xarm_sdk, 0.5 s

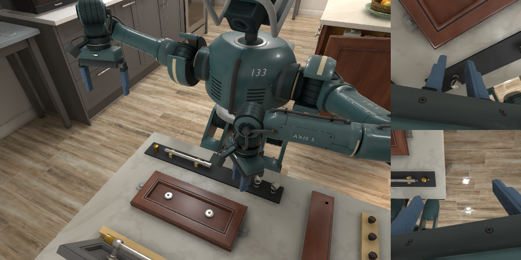R 335 -326 238, 13 4 -99, 24 -97 -1, 110. L 358 111 80, 0 -1 -100, -67 -74 0, 30. Base. Camera 785 215 627, -67 -37 -65, -47 88 -2
right.set_servo_cartesian([334.9, -325.6, 237.8, -179.5, -7.7, 13.8])
right.set_gripper_position(850)
left.set_servo_cartesian([357.6, 111.3, 79.9, 179.8, -0.4, -42.1])
left.set_gripper_position(232)
base.move(0.0, 0.0, 0.0)

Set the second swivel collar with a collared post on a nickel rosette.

right.set_servo_cartesian([334.9, -325.4, 237.5, -179.6, -7.7, 13.8])
left.set_servo_cartesian([294.5, 145.1, 75.2, 179.9, -0.2, -72.1])
base.move(0.1, 0.2, 0.0)
